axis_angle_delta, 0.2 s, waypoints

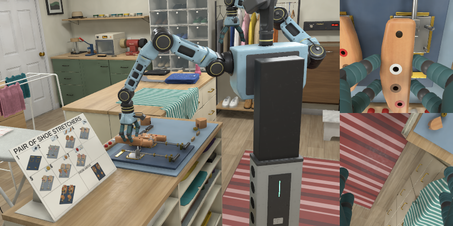R 469 62 1375, 0 0 -100, 0 100 0, 112, tips 19 -66 131, 19 66 131, -19 66 131, -19 -66 131. L 62 671 985, 1 0 -100, -88 47 -1, 32, tips 19 24 130, 19 -24 130, -19 -24 130, -19 24 131. Base. Camera -1503 590 1605, 95 -7 -31, -9 -99 -5

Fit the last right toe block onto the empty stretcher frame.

right position: 0.0 0.0 0.0; rotation: -0.50 -0.84 0.20 0.1
left position: 0.1 0.0 -0.4; rotation: 0.95 -0.17 -0.24 0.4; gripper: 1.7; thumb: 0.0 -1.4 -0.4; index: 0.0 2.3 -0.9; middle: 0.0 2.3 -0.9; ring: 0.0 -2.3 -0.9
base: 0.0 0.0 0.0
